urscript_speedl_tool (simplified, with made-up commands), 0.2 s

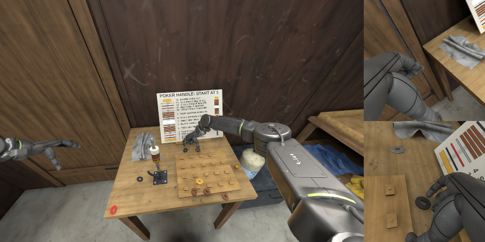R 53 574 464, 0 92 -39, -85 20 48, 43, tips 12 2 99, 13 77 99, 6 37 62, -8 34 55, -18 33 50. L -457 419 295, 34 94 -2, -5 0 -100, 81, tips 13 10 103, 18 -89 104, 3 -90 105, -11 -90 102, -24 -88 86. Base. Camera 621, 0 62 78, 100 0 0

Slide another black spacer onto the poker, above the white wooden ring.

right: speedl(in_tool([-0.004, -0.001, 0.004, 0.00, 0.00, 0.00]), a=5)
right: rq_move(122)
right: set_thumb([0.000, 0.000, 0.000])
right: set_index([0.000, 0.000, 0.000])
right: set_middle([0.000, 0.000, 0.000])
right: set_ring([0.000, 0.000, 0.000])
right: set_little([0.000, 0.000, 0.000])
left: speedl(in_tool([0.000, 0.000, 0.000, 0.00, 0.00, 0.00]), a=5)
left: rq_move(0)
left: set_thumb([0.000, 0.000, 0.000])
left: set_index([0.000, 0.000, 0.000])
left: set_middle([0.000, 0.000, 0.000])
left: set_ring([0.000, 0.000, 0.000])
left: set_little([0.000, 0.000, 0.000])
set_base([0.000, 0.000, 0.00])
